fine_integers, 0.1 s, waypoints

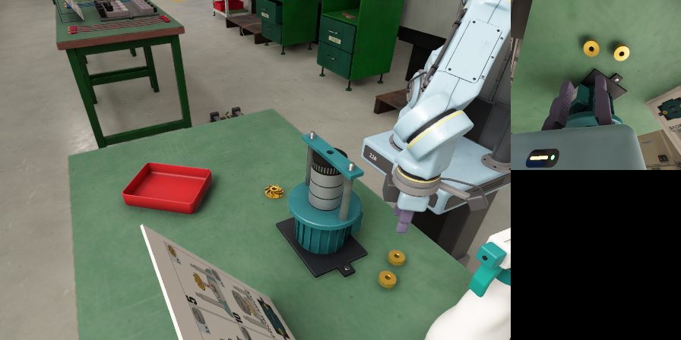R 490 337 928, -1 0 -100, 61 80 0, 32. Camera 901 626 1364, -33 -74 -58, -90 43 -2
49033,33682,92785,-10028,-29691,34,3232

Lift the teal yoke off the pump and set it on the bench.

49550,30921,99503,-13577,-28286,2,3232
